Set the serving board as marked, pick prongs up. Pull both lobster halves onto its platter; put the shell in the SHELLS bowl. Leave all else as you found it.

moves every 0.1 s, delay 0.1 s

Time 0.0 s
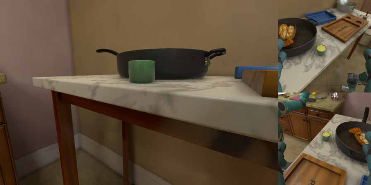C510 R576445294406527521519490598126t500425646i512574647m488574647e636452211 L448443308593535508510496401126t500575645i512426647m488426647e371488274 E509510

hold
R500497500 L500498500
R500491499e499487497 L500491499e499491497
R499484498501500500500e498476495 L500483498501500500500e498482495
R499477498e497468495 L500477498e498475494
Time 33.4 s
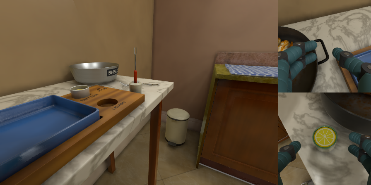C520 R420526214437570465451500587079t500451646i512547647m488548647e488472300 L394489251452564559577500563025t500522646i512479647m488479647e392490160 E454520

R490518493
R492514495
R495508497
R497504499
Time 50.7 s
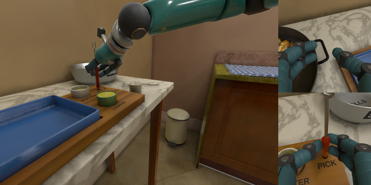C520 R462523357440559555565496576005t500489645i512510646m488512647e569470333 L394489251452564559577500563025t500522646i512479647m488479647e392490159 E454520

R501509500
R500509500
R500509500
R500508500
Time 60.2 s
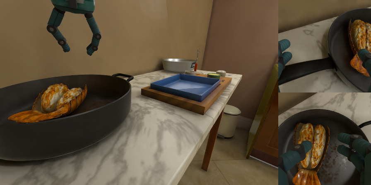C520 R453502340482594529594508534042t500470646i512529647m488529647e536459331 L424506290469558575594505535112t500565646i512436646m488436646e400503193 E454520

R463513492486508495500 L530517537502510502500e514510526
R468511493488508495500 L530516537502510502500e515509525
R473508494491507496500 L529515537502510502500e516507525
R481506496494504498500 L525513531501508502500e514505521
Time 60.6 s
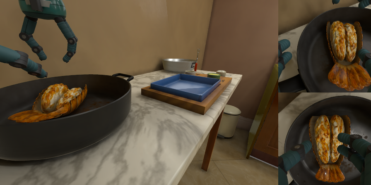C520 R439507336492599513597506522042t500470646i512529647m488529647e517462325 L437513306478556580597508521112t500565646i512436646m488436646e406506204 E454520

R489504498496502499500 L521511525501507501500e512504517
R495501499 L515507518501505501500
R499501500500501500500 L508505511501503500500
hold
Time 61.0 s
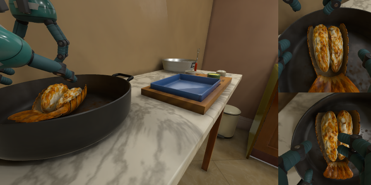C520 R436508335493599509598505519042t500470646i512529647m488529647e513462323 L444516314483555582599509514112t500565646i512436646m488436646e410507210 E454520

L501501501
hold
hold
L500503502
L500507505500499500500
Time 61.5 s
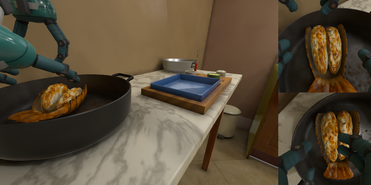C520 R436508336493599509598505519042t500470646i512529647m488529647e513462323 L444517315484554582599509513112t500565646i512436646m488436646e411508210 E454520

L500513510
L500518514500498500500
L500521513
L501521508500499500500e506507502
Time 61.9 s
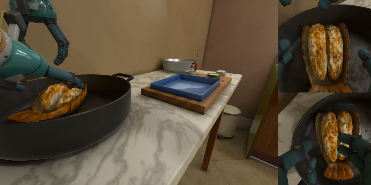C520 R436508336493599509598505519042t500470646i512529647m488529647e513462323 L444524320482555582598509516112t500565646i512436646m488436646e414511212 E454520

L500516503
L499510501
L500505500
hold
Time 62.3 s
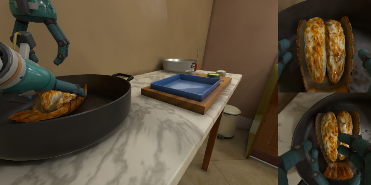C520 R436508336493599510598505519042t500470646i512529647m488529647e513462323 L444529321482554582598509516112t500565646i512436646m488436646e415513212 E454520

hold
R500504500 L501501500t500495500i500505500m500505500
R501509499 Lt500487500i500513500m500513500
R503517498500499500500 L501501501
R505523499 Lt500492500i500505500m500505500
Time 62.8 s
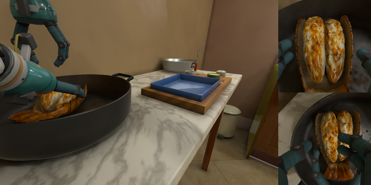C520 R436511335493599509598505519042t500470646i512529647m488529647e514464324 L444529321482554582598509516096t500557646i512444646m488444646e416513212 E454520

R506529498500498500500 Lt500502500
R505530498 Lt500503501i500502501m500504501
R503527499 Lt500499501i500505501m500508501
R502522500 Lt500497501m500507501
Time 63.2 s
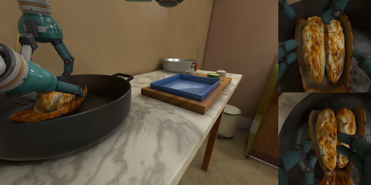C520 R438523334493599509598505521042t500470646i512529647m488529647e517470326 L444529321482554582598509516093t500557646i512448647m488447647e416513212 E454520

R501517500 Lt500492500i500508500m500509500
R502514500 Lt500492500
R502512500 Lt500492500i500505500m500509500
R503513500 Lt500492500i500504500m500511500
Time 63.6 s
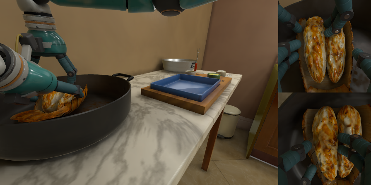C520 R439528335491599510597506521042t500470645i512529647m488529647e518473326 L444529321482554582598509516086t500555646i512456647m488448647e416513212 E454520

R503512501m500501500 Lm500512500
R503511501 Lt500495500i500501499m500509500
Rt500502500 Lt500497500i500499499m500507500
Rt500503500m500504501 Lt500499500i500497500m500506500
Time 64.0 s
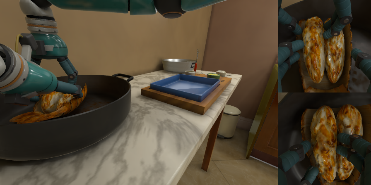C520 R439529335491599509597507521042t500468645i512528646m488526646e518474327 L444529321482554582598509516082t500553646i512458647m488450647e416513212 E454520

Rt500505500i500497500m500498501 Li500497500m500505500
Ri500496500m500497501 Lt500499500i500497500m500504500
Ri500496500m500497501 Lt500499500
Rt500505500i500496500m500497501
Ri500496501m500497501 Lt500499500
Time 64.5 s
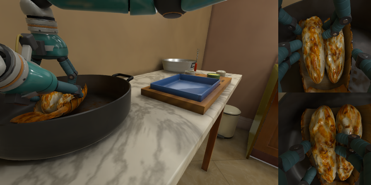C520 R439529335491599509597507521039t500468646i512525646m488523646e518474327 L444529321482554582598509516084t500554645i512455647m488451646e416513212 E454520

Ri500496501m500496501 Li500499500m500503500
Rt500501500i500496501 Lt500500501
Ri500494500m500496501
Ri500494499m500495500
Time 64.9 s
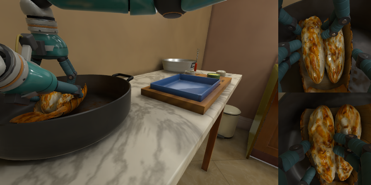C520 R439529335491599509597507521037t500466646i512521647m488520646e518474327 L444529321482554582598509516085t500555646i512454646m488451646e415513212 E454520

Rt500501499i500494499 Lt500498499i500496500m500499500
Ri500494499m500496500 Lt500498499
Rt500501500m500496501
Rt500501500i500495500
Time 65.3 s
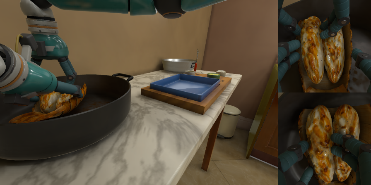C520 R439530335492599509597506521035t500464645i512517647m488516646e518474327 L444529321482554582598509516086t500553645i512451647m488449646e415513212 E454520

Rt500501500i500495500m500496501
Rt500501500i500495500m500496500
Rt500501500i500494500m500501500
Rt500501500i500494500m500501500 Lt500499500i500499500
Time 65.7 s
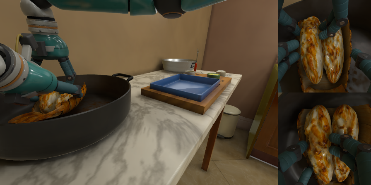C520 R440530335492599509598506521034t500462646i512514647m488514646e518474326 L444529321482554582598509516086t500553645i512451647m488449646e415513212 E454520

Rt500501500i500493500
Rt500505499i500495498m500498500
Rt500516497i500488494m500490497
Rt500526493i500482491m500484494
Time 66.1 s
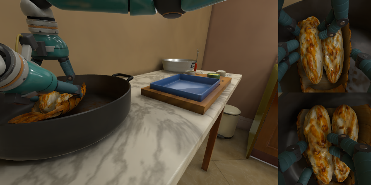C520 R440530335492599510598506521031t500463645i512510647m488513645e518474326 L444529321482554582598509516085t500552645i512450647m488449646e415513212 E454520

Rt500528492i500481491m500483493
Rt500525492i500481491m500484493
Rt500523493m500484494
Ri500482492m500484494
Rt500522493i500482492
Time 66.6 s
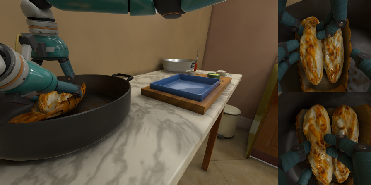C520 R440530335492599510598505521019t500471644i512507645m488508644e518474326 L444529321482554582598509516085t500552645i512450647m488449646e415513212 E454520

Rt500522493i500482492m500484494
R499504499i500482492
R500502498i500481491m500484493
R500499497t500522493
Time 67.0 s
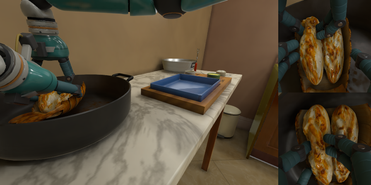C520 R440530335492599510598505521017t500472644i512506646m488507645e518474326 L444529321482554582598509516085t500552645i512450647m488449646e415513212 E454520

R501497496m500484493
R502496494t500523493
R502495492m500483493
R502494492t500523492i500481490
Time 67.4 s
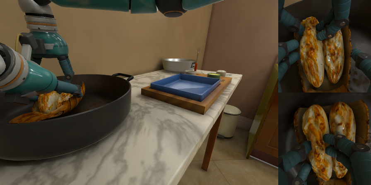C520 R441528333493599510598505521017t500472644i512505646m488507645e519473327 L444529321482554582598509516085t500552645i512450647m488449646e416513212 E454520

R502493493m500482492
R502492494t500524491i500480490 L500501500500500500500
R502491494m500482491 Lm500501501
R502490495 Lt500498501
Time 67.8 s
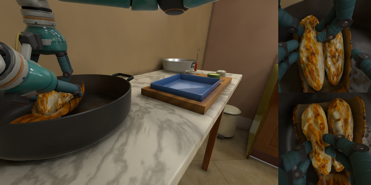C520 R442526330493599510598505521015t500473644i512504646m488506646e520471327 L444529321481554582598510516086t500553645i512450647m488449646e416513212 E454520

R501489497
R500489498m500482491
R500489499i500481490 Lt500498500
R500490499
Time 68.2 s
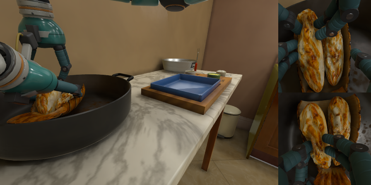C520 R442521329493599510598505521015t500473644i512504646m488506646e520469327 L444529321481554582598510516086t500552646i512449646m488449647e416513212 E454520

R500489499i500481490 Lm500502500
R500489499t500524491
R500489499i500481490m500482491
R500490499
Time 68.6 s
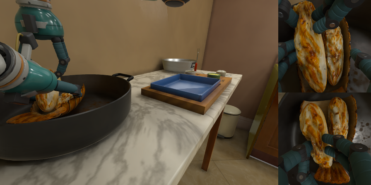C520 R442517329493599510598505521014t500473644i512503646m488506646e520467327 L444529321481554582598510516086t500552646i512448646m488448647e416513212 E454520

R501491499 Lm500503500
R501492499
Li500502501
Lt500498499
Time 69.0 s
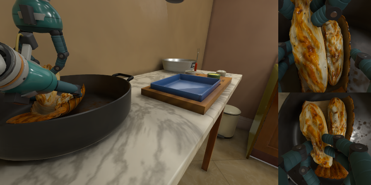C520 R442514328493599510598505521014t500473644i512503646m488506646e520466327 L444529321481554582598510516086t500552646i512449646m488449647e416513212 E454520

hold
Li500502500m500504500
R499499500 Lt500499500
R499495501
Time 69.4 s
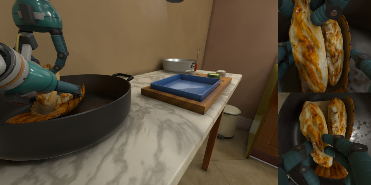C520 R442514329493599509598505521014t500474644i512503646m488506646e520466327 L444529321481554582598510516085t500551645i512449647m488448646e416513212 E454520

R500489504
R502480510
R507474515500499500500 Lm500505500
R521473519 Li500499500
